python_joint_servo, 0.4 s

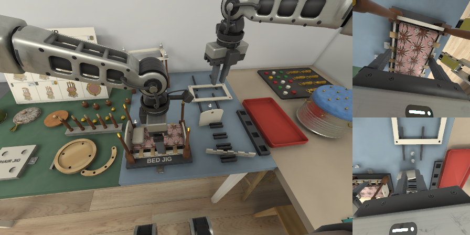R joints 107 36 -108 82 -76 84 31, 517 -199 164, 1 0 -100, 21 -98 0, 22. L joints 103 15 -112 105 -82 69 -4, 374 13 73, 0 0 -100, -100 1 0, 98. Torso joints 373. Base. Head -6 49. Camera 117 -9 444, 66 -7 -75, -11 -99 0
right.servo_j([1.864, 0.627, -1.878, 1.429, -1.321, 1.472, 0.545])
right.gripper.move(0.022)
left.servo_j([1.793, 0.257, -1.961, 1.831, -1.439, 1.201, -0.069])
left.gripper.move(0.098)
torso.move(0.373)
base.move(0.000, 0.000, 0.000)
head.move(-0.112, 0.851)

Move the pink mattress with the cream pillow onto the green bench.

right.servo_j([1.893, 0.638, -1.881, 1.474, -1.303, 1.486, 0.794])
left.gripper.move(0.074)
